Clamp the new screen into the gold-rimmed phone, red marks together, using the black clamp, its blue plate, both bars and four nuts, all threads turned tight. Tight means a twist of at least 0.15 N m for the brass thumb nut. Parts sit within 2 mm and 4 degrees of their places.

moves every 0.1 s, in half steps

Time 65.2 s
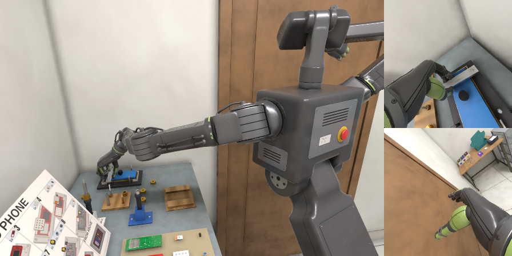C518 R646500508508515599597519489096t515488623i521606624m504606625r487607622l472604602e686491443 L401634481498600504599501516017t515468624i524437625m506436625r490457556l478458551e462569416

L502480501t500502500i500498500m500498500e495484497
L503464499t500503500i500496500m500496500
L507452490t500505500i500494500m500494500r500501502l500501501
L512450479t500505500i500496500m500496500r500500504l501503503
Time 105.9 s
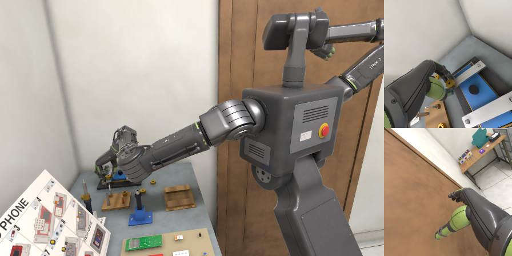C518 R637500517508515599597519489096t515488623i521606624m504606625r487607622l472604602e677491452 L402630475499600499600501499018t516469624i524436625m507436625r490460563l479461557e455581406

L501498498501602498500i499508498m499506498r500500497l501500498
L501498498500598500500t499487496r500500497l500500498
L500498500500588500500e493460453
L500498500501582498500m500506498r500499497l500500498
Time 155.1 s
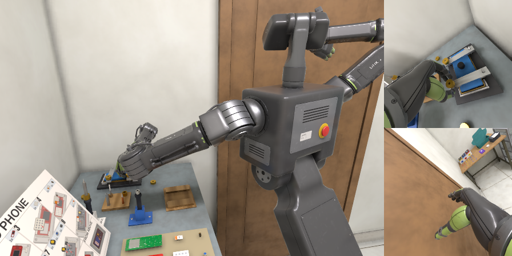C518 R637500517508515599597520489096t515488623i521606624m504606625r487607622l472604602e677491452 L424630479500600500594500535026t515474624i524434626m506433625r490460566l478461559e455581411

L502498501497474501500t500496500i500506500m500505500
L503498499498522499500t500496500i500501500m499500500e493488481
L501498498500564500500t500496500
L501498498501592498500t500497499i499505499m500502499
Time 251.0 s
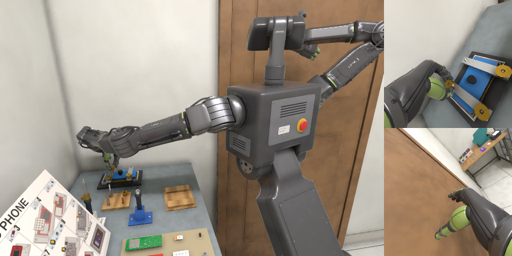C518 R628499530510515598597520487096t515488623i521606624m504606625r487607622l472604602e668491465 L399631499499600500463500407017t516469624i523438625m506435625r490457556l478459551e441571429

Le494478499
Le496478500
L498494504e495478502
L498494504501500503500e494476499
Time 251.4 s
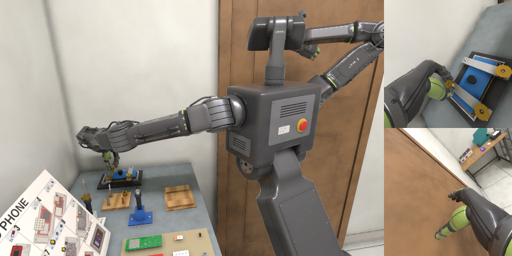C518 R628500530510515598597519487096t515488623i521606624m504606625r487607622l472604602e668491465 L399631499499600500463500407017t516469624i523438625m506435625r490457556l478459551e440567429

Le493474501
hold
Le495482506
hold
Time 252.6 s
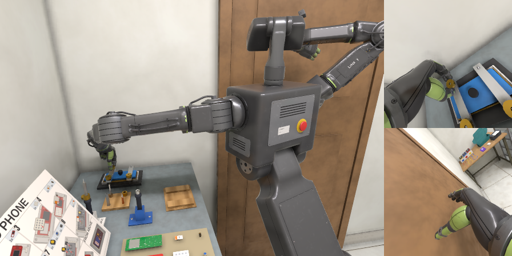C518 R628499530510515598597519487096t515488623i521606624m504606625r487607622l472604602e668491465 L398630499499600499518499402026t515473624i524434625m507432625r490457556l478459551e438556417

L504498500502446501500t500505500i500495500m500497500r500501504l501502505
L504498500500448500500t500502500r500503505l500501504
L502498501500448500500i500499500r500501506l500501503
L502498501500448500500l500500502
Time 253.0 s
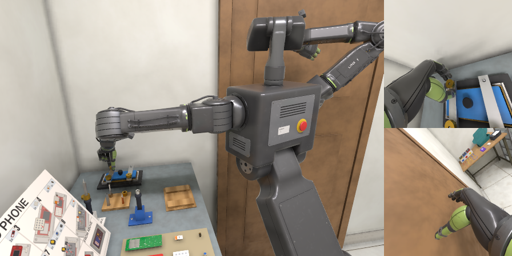C518 R628500531510515598597519487096t515488623i521606624m504606625r487607622l472604602e668491465 L399630499499600499554500416032t515477624i524429625m507430625r490460563l478461555e438552414

L502496501500448500500r500499503e500506504
L502496501500440500500t500497500i500501500m499502500r500500502l501500504e500522509
L502498501499422502500t500491498i500504499m499504498r500500501l501500502
L501498503501420503500t499495500i500509500m500505500r500500501l501500502
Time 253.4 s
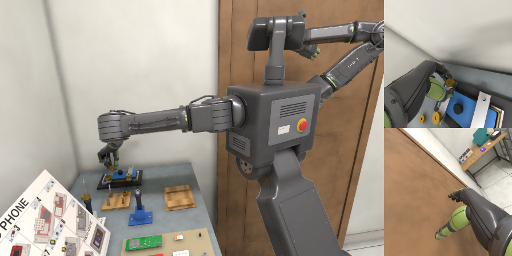C518 R628500530510515598597519487096t515488623i521606624m504606625r487607622l472604602e668491465 L399630499500600499587500451024t515471624i523432625m506432624r490460565l479461559e438554416

L501496503501436503500t500497500i500504500m500504500
L500496500500466500500t500502501i500498500m500498501
L501498498500506500500t501496499i500501499m500501499
L503498499500542500500t501488497i499507499m500506498r500500497l500500498
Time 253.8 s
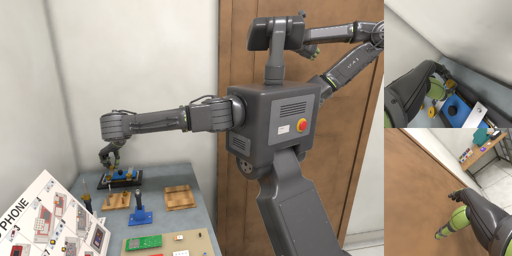C518 R628500531510515598597519487096t515488623i521606624m504606625r487607622l472604602e668491465 L399630499499600499593500463021t516470624i524434625m506433625r490459566l479461559e438556420

L503498499498572499500t501482495i499510498m500510497
L501498498498580499500r500500497l500500497
L501498498500572500500i499509497m500509497r500500497e500488480
L500498500501562498500r500500497l501499498
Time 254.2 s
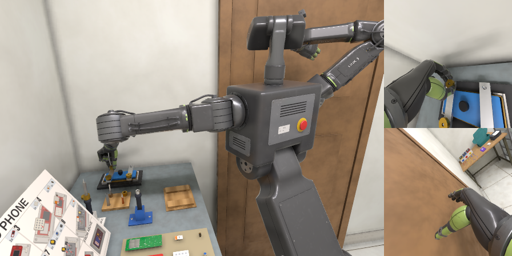C518 R628499530510515598597519487096t515488623i521606624m504606625r487607622l472604602e668490465 L399630499499600499561499421018t517468624i524436625m506435625r490460561l479460556e438554414

L500498500501556498500t499485495r500500497l501499498
L502498501502554501500r500500497l500499498
L502498501502554501500
L501498503500556500500t498489497i499505499m500505498r500499497l500500498e500530513
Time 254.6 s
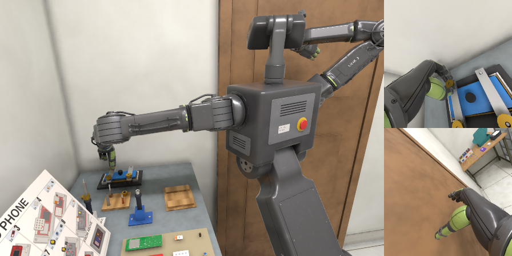C518 R628500531510515598597519487096t515488623i521606624m504606625r487607622l472604602e668490465 L399630499499600499525500403018t517469624i524437625m506435625r490459558l479459553e438555414

L501498503500562500500e503542521
L501496503500572500500t498487496m500505498l500499498e506550540
L501498503503572499500t498485495i499507498m500506498r499499499
L503498504503562499500t497487495i499506498
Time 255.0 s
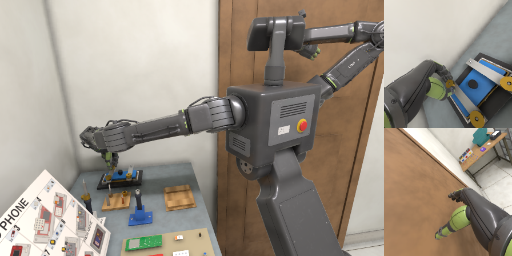C518 R628499530510515598597519487096t515488623i521606624m504606625r487607622l472604602e668491465 L398630499500600501477501403018t518469624i524437625m506436625r490458556l478458551e439564422

L505498504500538500500t498492498i499503499m500503499r500499500
L505498504500498500500t500499500i500501500m500501500r501500500
L504498502499464502500t500501500i500498500m500497500
L502498501497442501500t500502500i500495500m500495500r500501500
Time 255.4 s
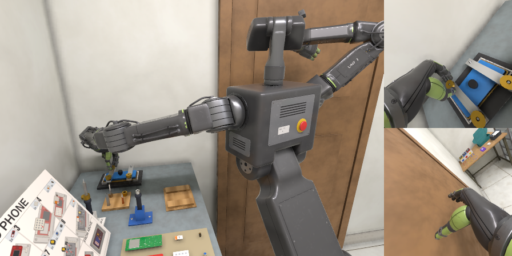C518 R628500531510515598597519487096t515488623i521606624m504606625r487607622l472604602e668491465 L399630499499600500485500401022t518472624i524436625m506434625r491458556l478458551e439565422

L502498501497430501500t499505500i500494500m500494500r500501502l500501501
L502498501499432502500t498505500m500497501l500502503
L503498499501436503500i500497501r499501506l501503504
L503498499502440501500r499501504l501501505
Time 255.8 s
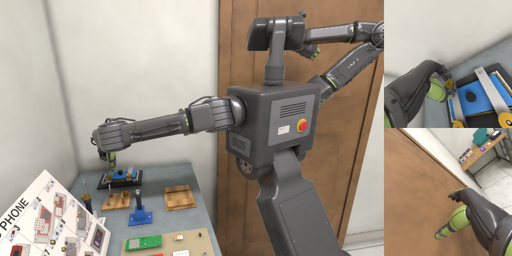C518 R628500531510515598597519487096t515488623i521606624m504606625r487607622l472604602e668491465 L399630499499600499533500406031t516477624i524430626m506430625r490460561l479461555e439560413

L504496502500440500500t499500500i500499500
L504498502500438500500t499500500r500500502l500500503
L501498503500438500500t499498500i500502500m500501500r500500504l500500503e503518504
L500498500500428500500t500496499m500502499l500500502
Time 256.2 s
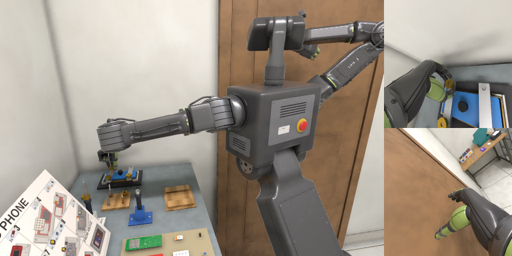C518 R628500531510515598597519487096t515488623i521606624m504606625r487607622l472604602e668491465 L399630499500600499571499430030t515476624i524431626m506431625r490460565l479461559e439560412

L500498500499416502500t500499500i500501500m500502500
L499496502501422503500t500496500i500506500m500505500
L501496503501442503500
L502498501500478500500t500496500i500506500m500499500
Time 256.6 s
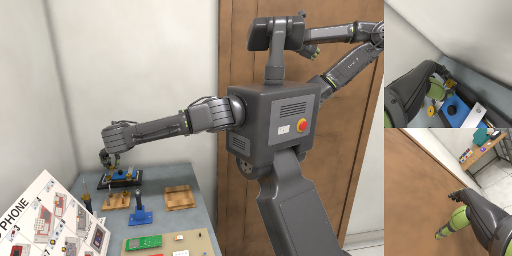C518 R628500531510515598597519487096t515488623i521606624m504606625r487607622l472604602e668491465 L399630499499600500595501470023t515472624i524435626m506434626r490460566l479461560e439564418

L503498499498518499500t500496500i500500499
L502498496498552499500t500496500
L502498496500576500500t499500500i499503500m500501500
L501498498500580500500t500496499i499508499m500504499r500500499l500500499
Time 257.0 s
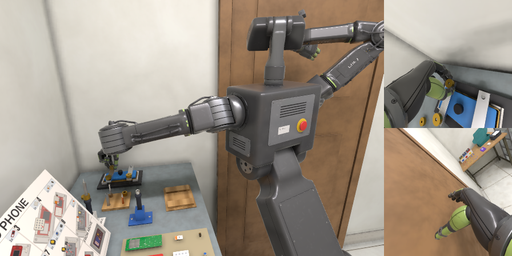C518 R628500531510515598597519487096t515488623i521606624m504606625r487607622l472604602e668491465 L399630499499600499576500436021t515470625i524434626m506432626r490460566l479461559e439563414

L500498500500572500500t500491497i499510498m500507498r500500497l501500497e500482482
L502498501501566498500t501484494i498512496m500509496
L500496500501564498500t501484494m500508497r500500497l501499497
L502496501503562499500r500500497
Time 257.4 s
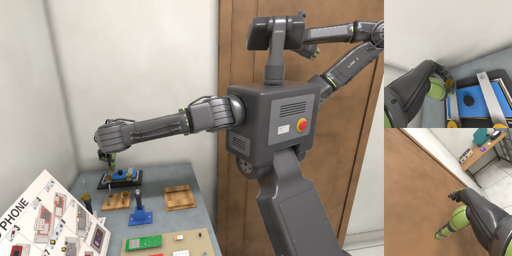C518 R628500531510515598597519487096t515488623i521606624m504606625r487607622l472604602e668490465 L399631499500600499537499407017t517469624i524436626m506436624r490460562l479460556e439561412

L502496501502562501500t499485495m500506498l500500498
L504496502500566500500r500500497l500500498
L503494504500574500500t497484495l500500498e503532550
L502494501502574501500r500499497l500499498
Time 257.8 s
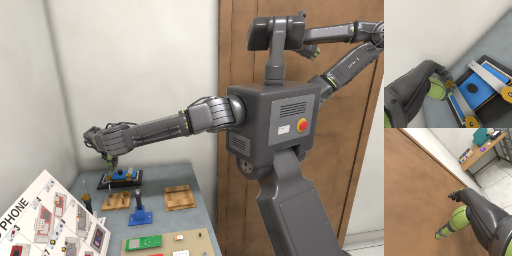C518 R628500530510515598597519487096t515488623i521606624m504606625r487607622l472604602e668491465 L399631499499600499495499400016t518469624i523439625m506436624r490460559l479460554e439565418

L499496502502562501500t496484495i499508498l500499498
L499496502502536501500t497490497i500504499m500503499r500500499l500500499
L501496503500498500500t498499500i500501500m500501500r500501501l500501501
L499496502499464502500t499502500i500498500m500498500
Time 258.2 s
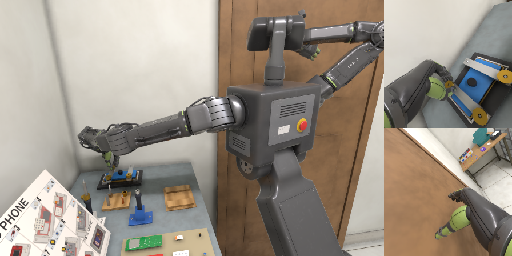C518 R628500531510515598597520487096t515488623i521606624m504606625r487607622l472604602e668491465 L399630499500600500474500403018t520470624i524439625m506436625r490460558l478460553e440568425

L498496499499440502500t499504500i500496500m500496500r500500501
L501498498499428502500t499504500i500495500m500495500
L503498499499428502500t499503500m500498500
L504498500500432500500i499498500
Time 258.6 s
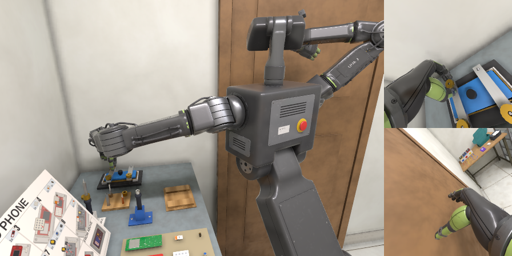C518 R628500530510515598597519487096t515488623i521606624m504606625r487607622l472604602e668491465 L399630499499600499524500403026t519474624i524434625m506431625r490460559l478460553e439564413

L504498502500434500500t498502500i500497500m500499500r500500503l500500502
L503498504500436500500t498502500i500497500l501501504e502500492
L502498501500434500500t497502500r500501503e504516495
L502498501500430500500t497499500i500501500r500499505l501500504e506528507
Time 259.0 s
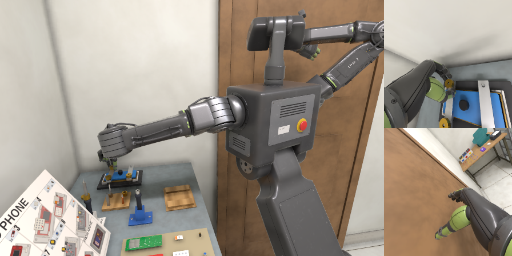C518 R628500531510515598597519487096t515488623i521606624m504606625r487607622l472604602e668491465 L399630499500600499567499425030t516476624i523431625m506430625r491461562l479461557e440564411

L499498502499420502500t499493499i500504500m500502500r500499503l500500502
L499496502501418503500t499499500i501500500m501499500r499499503l500500502
L502496501501430503500i500499500m501501500
L500498500500450500500m500501501r500500501
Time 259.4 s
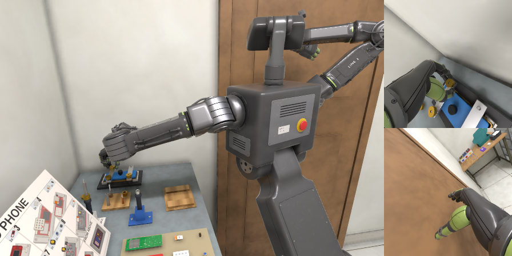C518 R628500531510515598597519487096t515488623i521606624m504606625r487607622l472604602e668491465 L399630499499600500595501470028t515474624i524432625m507431625r490460566l479461560e441569417

L500498500500476500500
hold
hold
Lt500499500i500501500m500501500
Lt500497500m500502499
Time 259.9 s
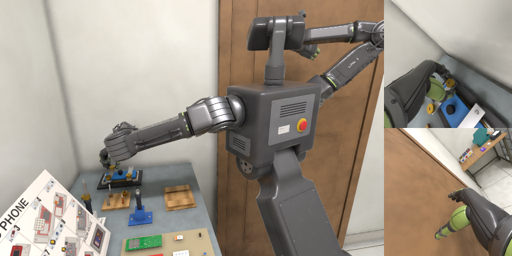C518 R628500531510515598597519487096t515488623i521606624m504606625r487607622l472604602e668491465 L399630499499600500597500476028t515475624i523432625m506432626r490460566l479461560e441570419

Lt500496500i500504500m500505500
Lt500496500i500505500m500505500
Lt500496500i500502500m500499500
Lt500497500i500499500
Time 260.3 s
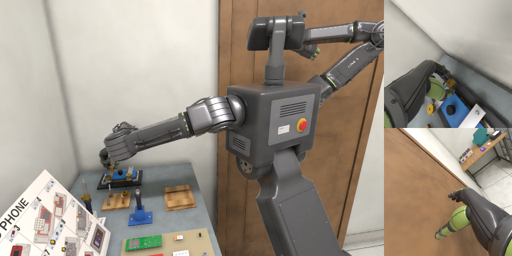C518 R628500531510515598597519487096t515488623i521606624m504606625r487607622l472604602e668491465 L399630499499600499597501476021t515470624i524434626m506434626r490460566l479461560e441570419

Li500503500m500504499
L502498501t501492498i499507498m500508498r500500498l500500498
Lt501486495i499511497m500511497r500500497
L502498501500502500500t502484494i498511496m500510496r500500497l501500497
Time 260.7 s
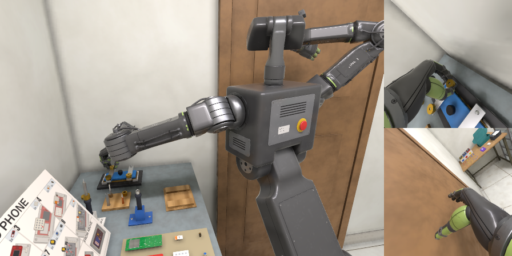C518 R628500531510515598597519487096t515488623i521606624m504606625r487607622l472604602e668491465 L399630499499600499597500476018t515469624i524435625m506436625r490460564l479461558e441570419

L502498501500516500500t502483494i498510497m500510496r500500497
L502498501500534500500r500500497l501499497
L502498501500556500500r500500497
L502498501500572500500t500483494r500500497l500500498
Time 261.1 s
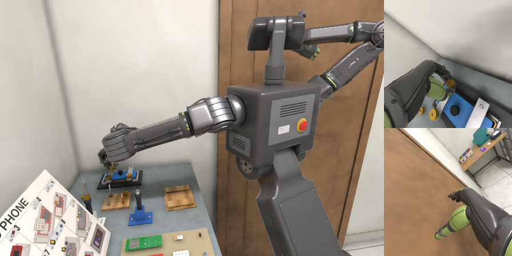C518 R628500531510515598597519487096t515488623i521606624m504606625r487607622l472604602e668491465 L399630499499600499591500459017t517469624i523436625m506437625r490460561l479460555e440569415

L502498501500576500500t498483494m500508497r500500497l500500498
L504498502500574500500e497480483
L503496504500562500500t495483495i499511497r500499498l500499498
L503496504502548501500
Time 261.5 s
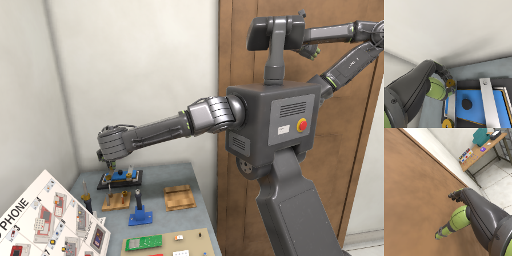C518 R628499530510515598597519487096t515488623i521606624m504606625r487607622l472604602e668491465 L398630499499600499554500416017t520469624i523435625m506438625r491460558l479460552e440565410

L503496504502530501500
Lt493483494m500506497r499499499l500499499
L505496503500504500500
hold
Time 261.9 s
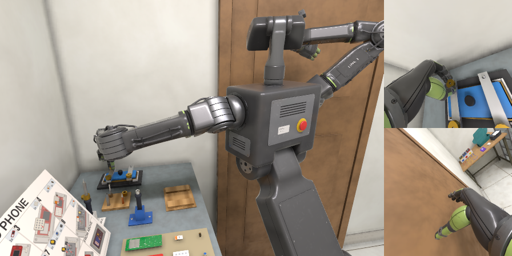C518 R628500530510515598597519487096t515488623i521606624m504606625r487607622l472604602e668491465 L398630499498600500543501409017t519469624i523436625m506438625r490459557l478459551e440565410

Lt495486496i499509498m500505498r500499500
Lt497494498i500504499m500502499
L504494502t500501500i500499500m500499500r500501500
L504484502t500503500i500497500m500497500r500501500
L503470499498500499500t500504500i500495500m500496500
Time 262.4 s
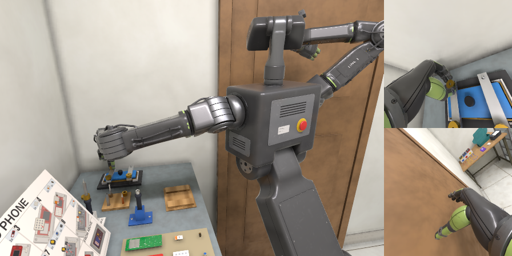C518 R628500531510515598597519487096t515488623i521606624m504606625r487607622l472604602e668491465 L398630499499600500542501409021t519471624i523435626m505436625r490459556l478459551e440565410

L502462486498484499500i500497500
L505466469500466500500t498503500i500498500m501496500r500500503l500501501
L507474461499450502500t497503500i500499500m501496500r500501504l500502505
L510484460500440500500t497502500r500501507l500501504
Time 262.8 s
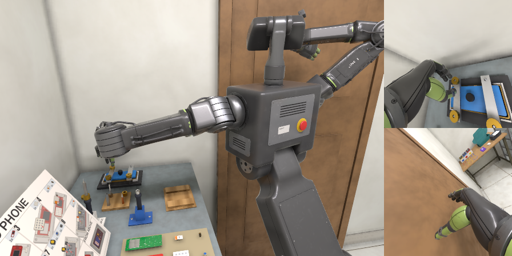C518 R628500531510515598597519487096t515488623i521606624m504606625r487607622l472604602e668491465 L399622494499600500561501421029t518475624i523431626m506431625r490459559l478460553e440561404

L508488464500436500500i500499500
L507490466500436500500t499501500r500500504l500500502
L506494468500436500500
L507496466500434500500t499500500r500500502
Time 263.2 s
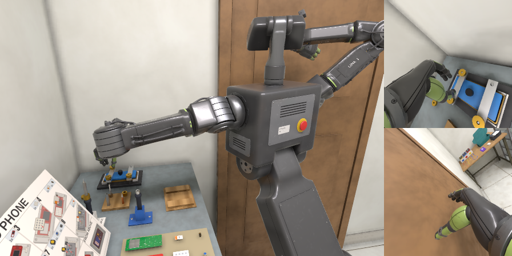C518 R628500530510515598597519487096t515488623i521606624m504606625r487607622l472604602e668491465 L400621486499600500591501458032t516477624i524430626m506430625r490460565l478460557e441559401

L508500464500436500500t499500500l501500502e498500510
L509502462500442500500
L507508466500452500500
L506514472498464499500l500500501
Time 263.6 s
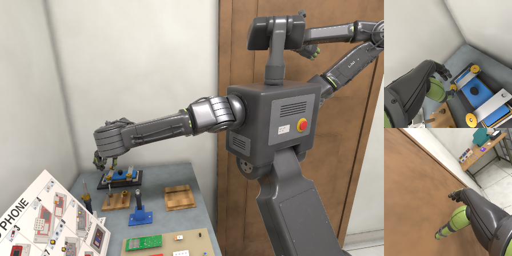C518 R628500531510515598597519487096t515488623i521606624m504606625r487607622l472604602e668490465 L402622478499600500600501499032t515477624i524430626m506430625r490460566l479460558e440560403

L506516483498480499500
L503516495
L501510498500498500500
hold
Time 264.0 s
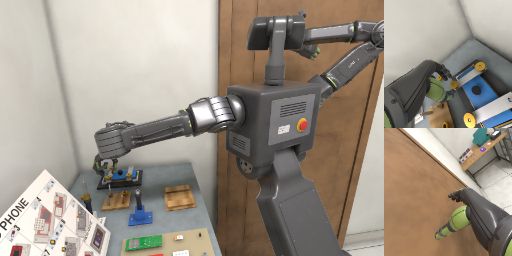C518 R628500530510515598597519487096t515488623i521606624m504606625r487607622l472604602e668490465 L402625475499600499600501509032t515477624i524430626m506430625r490460566l478460559e441561403

L502498501
hold
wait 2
L501512503i500501500
L500524504499500497500t500495499i500503499m500502499r500500499
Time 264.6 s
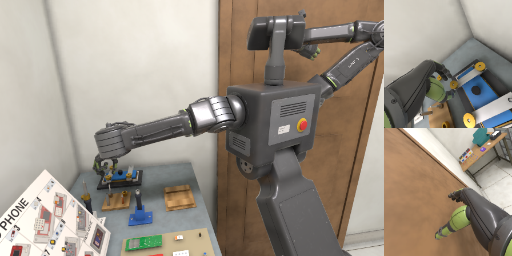C518 R628500530510515598597519487096t515488623i521606624m504606625r487607622l472604602e668490465 L402625475499600500600501509032t515477624i524430626m506430625r490460566l478460559e441562404

L499524502t500499500i500501500m500501500r500499500
L502518501500500500500
L502510501r500500501
hold
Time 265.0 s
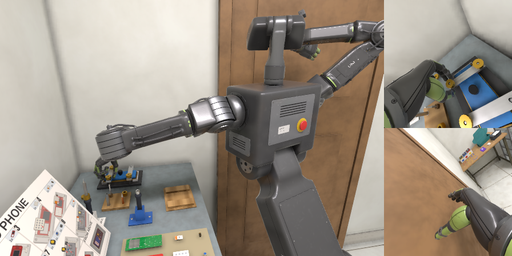C518 R628500531510515598597519487096t515488623i521606624m504606625r487607622l472604602e668490465 L402631476500600499600500509030t515475624i524431626m506431625r490459566l478460559e441563405

hold
hold
Lt500495500i500506500m500505500
hold
Li500506500m500505500
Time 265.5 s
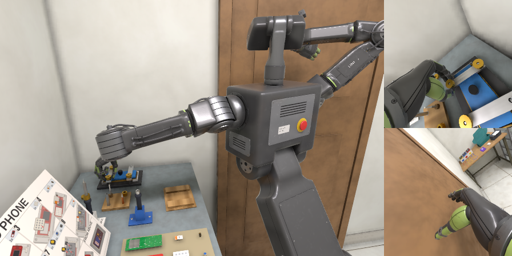C518 R628500531510515598597519487096t515488623i521606624m504606625r487607622l472604602e668490465 L402631476500600499600500509022t515472624i524435626m506435625r490460566l478460559e441563405

Lt500499500i500501500m500505500
Lt500496499i500503499m500502499r500500499
Lt501489497i499507498m500504498r500500497l500500498
Lt501487496m500505497
Li499507498r500500497l501500497
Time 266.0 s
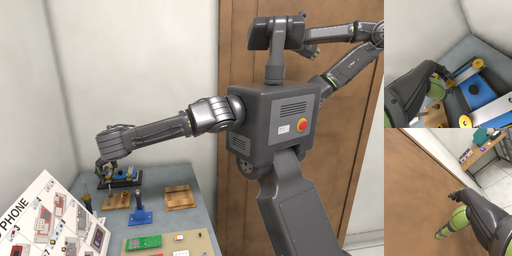C518 R628500531510515598597519487096t515488623i521606624m504606625r487607622l472604602e668490465 L402631476500600499600500509019t515470624i524436626m507436625r490460564l478460558e441563405

L502496501500510500500t502488497i499508498m499506498r500500497
L502496501500528500500r500500497l501499498
L500496500500552500500r500500497l500499498
L500498500500576500500
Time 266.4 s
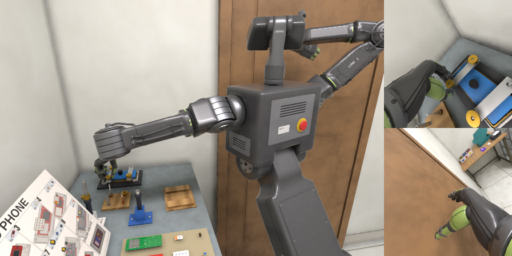C518 R628500531510515598597519487096t515488623i521606624m504606625r487607622l472604602e668490465 L402631476500600499598500480018t517470624i524437626m505438625r490460560l479459554e441561400

L502498501500586500500t499488497m501504499r500500497l500500498
L502498501500582500500t498486496l500499498
L502498501501576498500t497484495i498509497m500505498r500499498l500499498
L502498501501568498500t497483495i498510497m500507497l500499498
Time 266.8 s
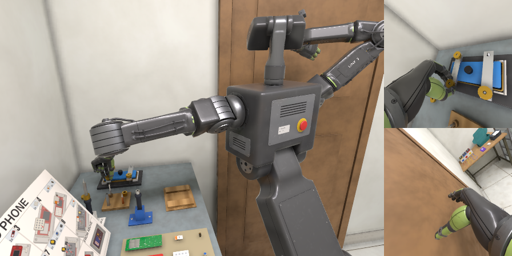C518 R628499530510515598597519487096t515488623i521606624m504606625r487607622l472604602e668490465 L402631475500600499570499429017t518469624i524436626m506438625r490459557l478458552e443554392

L504498502502560501500t497485495m500506497r499499499
L504498502502554501500t497483494r499499499
L504498502500554500500
L503498504500556500500t496484495r500498499
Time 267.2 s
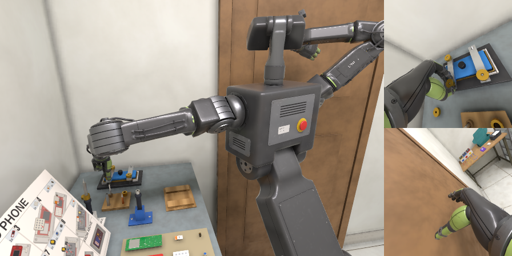C518 R628500530510515598597519487096t515488623i521606624m504606625r487607622l472604602e668491465 L402631475499600500537500407017t518469624i524436626m506438625r490458556l478458551e443554391

L503498504500556500500t495484495i498512496
L503498504501558498500
L503498504501568498500
L503498504500578500500
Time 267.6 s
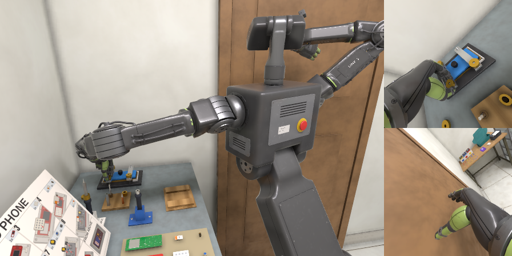C518 R628500530510515598597520487096t515488623i521606624m504606625r487607622l472604602e668491465 L401631475500600500491500400018t518470624i523436626m506438624r490457556l478458551e442558396

L503498504502586501500e489536566
L501498503502592501500
L503496504500582500500t493483494i499511496
L503496504500562500500
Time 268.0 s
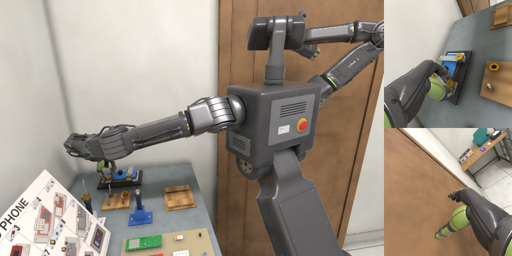C518 R628500530510515598597519487096t515488623i521606624m504606625r487607622l472604602e668491465 L401631476500600501436501423018t516471624i524437625m506439624r490457556l478458551e440566413

L504496502500538500500
Lt495481494i499509497m500503499
Lt501482494i499510497
hold
